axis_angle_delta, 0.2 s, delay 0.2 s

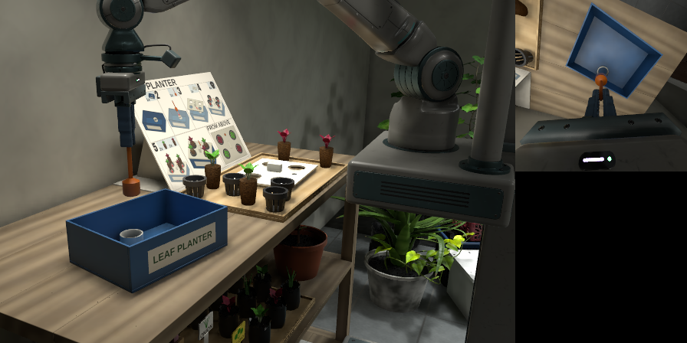R 512 459 206, 0 0 -100, -39 92 0, 6. Base. Camera -67 1150 404, 40 -87 -28, -91 -42 1

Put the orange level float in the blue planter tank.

position: 0.1 0.6 -1.0; rotation: 0.84 -0.54 0.00 0.3; gripper: 0.4
base: 0.0 0.0 0.0
